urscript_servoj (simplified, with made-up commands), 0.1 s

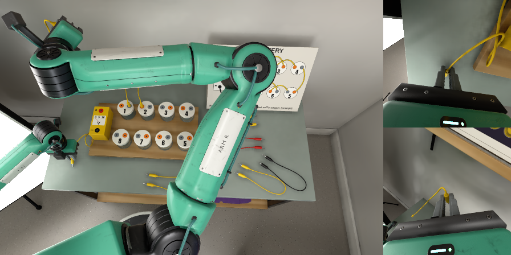R joints 128 47 -95 121 -124 82 47, 607 -192 587, 93 -6 -37, 14 -85 51, 11. L joints 56 19 -75 90 -117 98 44, 532 39 27, -12 6 -99, -39 -92 0, 11. Torso joints 641. Base. Camera 66 -291 1062, 34 -16 -93, -42 -91 1
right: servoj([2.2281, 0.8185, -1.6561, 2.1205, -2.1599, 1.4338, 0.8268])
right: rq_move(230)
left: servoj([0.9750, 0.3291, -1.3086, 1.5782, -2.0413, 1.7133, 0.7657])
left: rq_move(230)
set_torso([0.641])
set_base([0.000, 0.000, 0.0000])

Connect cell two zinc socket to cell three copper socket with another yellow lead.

right: servoj([2.2453, 0.9039, -1.6456, 2.1676, -2.1350, 1.4299, 0.7838])
right: rq_move(255)
left: servoj([0.9649, 0.3349, -1.3141, 1.5822, -2.0456, 1.7065, 0.7671])
left: rq_move(255)
set_torso([0.640])
set_base([0.000, 0.000, -0.0003])
